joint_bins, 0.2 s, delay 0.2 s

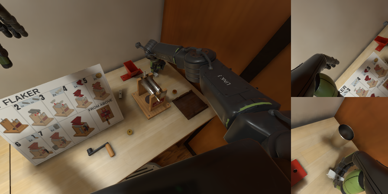R joints 77 15 -103 33 -109 65 -95, 661 -253 829, -12 17 -98, 55 -81 -21, 9, tips 15 36 124, 24 60 125, 6 60 125, -10 40 60, -21 40 54. L joints 98 43 -49 116 78 -116 62, 425 186 1250, 0 0 -100, -100 0 0, 96, tips 15 12 123, 21 -106 124, 4 -106 125, -13 -107 122, -28 -104 102. Torso joints 459. Base. Head -17 55. Camera 94 -21 1417, 55 -17 -82, -29 -96 0

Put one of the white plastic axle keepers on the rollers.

143 141 128 156 128 139 129 0 128 128 128 128 128 128 128 128 128 128 129 127 128 129 127 128 128 128 128 128 128 128 255 128 128 128 128 128 128 128 128 128 128 128 128 128 128 128 128 128 128 128 128 128
